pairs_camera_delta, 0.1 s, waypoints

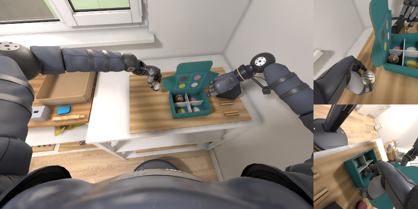R 297 -63 634, -7 17 98, -89 44 -13, 28, tips 15 17 124, 15 77 126, 6 43 74, -10 41 66, -21 39 60. L -3 -112 673, 16 61 78, -62 67 -40, 26, tips 15 -17 124, 15 -72 126, 6 -44 68, -10 -41 61, -22 -40 55. Base. Camera 639, 0 -51 -86

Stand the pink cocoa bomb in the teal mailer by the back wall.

R: position x=+65 y=-26 z=+16 rotation rx=+0.0 ry=+0.8 rz=+0.7 grip=+1 thumb thumb_x=+0 thumb_y=+0 thumb_z=+0 index index_x=+0 index_y=+0 index_z=+0 middle middle_x=+0 middle_y=+0 middle_z=-1 ring ring_x=+0 ring_y=+0 ring_z=+0 little little_x=+0 little_y=+0 little_z=+0 | L: position x=-12 y=-16 z=-72 rotation rx=+0.3 ry=-0.1 rz=+0.0 grip=-15 thumb thumb_x=+0 thumb_y=-5 thumb_z=+0 index index_x=+0 index_y=+6 index_z=-1 middle middle_x=+0 middle_y=+0 middle_z=+0 ring ring_x=+0 ring_y=+1 ring_z=+1 little little_x=+1 little_y=+1 little_z=+1 | base forward=+0 left=+0 turn_left=+0.0
